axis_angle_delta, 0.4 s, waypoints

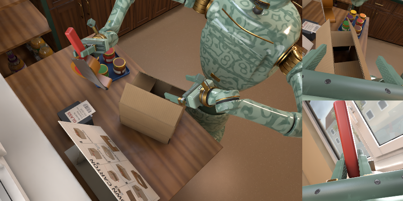R 696 -339 360, 86 33 39, 46 -83 -30, 22. L 502 -5 331, 2 -84 -54, -100 -3 1, 110. Base. Camera 969 236 1054, -41 -31 -86, -72 69 9

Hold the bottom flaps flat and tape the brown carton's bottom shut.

right position: 0.0 0.0 0.1; rotation: 0.34 -0.92 -0.19 0.1; gripper: 0.0
left position: 0.0 0.0 0.1; rotation: -0.30 -0.91 0.28 0.2
base: 0.5 7.4 -6.5
